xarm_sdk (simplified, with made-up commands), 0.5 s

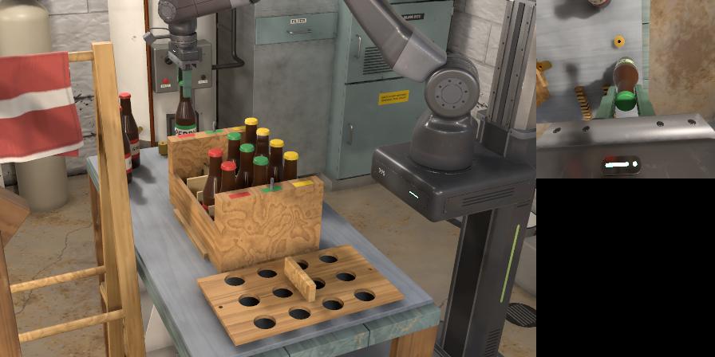R 530 -475 181, 0 0 -100, 0 -100 0, 29. Base. Camera 1050 1099 741, -39 -81 -44, -90 43 3
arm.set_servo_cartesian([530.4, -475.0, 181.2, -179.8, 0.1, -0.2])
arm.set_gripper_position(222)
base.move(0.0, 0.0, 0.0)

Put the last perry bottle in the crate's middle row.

arm.set_servo_cartesian([532.2, -446.8, 245.3, -179.8, 0.1, -0.2])
arm.set_gripper_position(0)
